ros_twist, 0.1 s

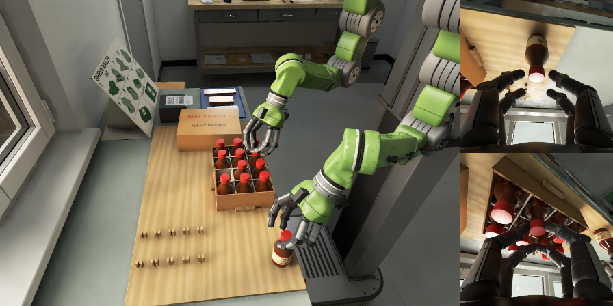R 377 -1 910, 39 26 -88, -56 83 -1, 19, tips 19 -16 146, 18 20 147, -18 4 142, -18 -5 142. L 368 302 908, 47 5 -88, -11 99 0, 38, tips 18 27 147, 18 -27 147, -18 -27 147, -18 26 147. Base. Camera 538 655 1454, -10 -76 -64, -99 12 1

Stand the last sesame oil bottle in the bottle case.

right_twist: {linear: {x: 0.000, y: 0.000, z: 0.000}, angular: {x: 0.00, y: 0.00, z: 0.00}}
right_gripper: {position: 0.004}
right_thumb: {thumb_x: 0.000, thumb_y: -0.061, thumb_z: 0.035}
right_index: {index_x: 0.000, index_y: 0.084, index_z: 0.064}
right_middle: {middle_x: 0.000, middle_y: 0.055, middle_z: 0.040}
right_ring: {ring_x: 0.000, ring_y: -0.055, ring_z: 0.040}
left_twist: {linear: {x: 0.000, y: 0.000, z: 0.000}, angular: {x: 0.00, y: 0.00, z: 0.00}}
left_gripper: {position: 0.035}
left_thumb: {thumb_x: 0.000, thumb_y: -0.030, thumb_z: 0.000}
left_index: {index_x: 0.000, index_y: 0.030, index_z: 0.000}
left_middle: {middle_x: 0.000, middle_y: 0.024, middle_z: -0.002}
left_ring: {ring_x: 0.000, ring_y: -0.027, ring_z: 0.003}
cmd_vel: {linear: {x: 0.000, y: 0.000}, angular: {z: 0.00}}
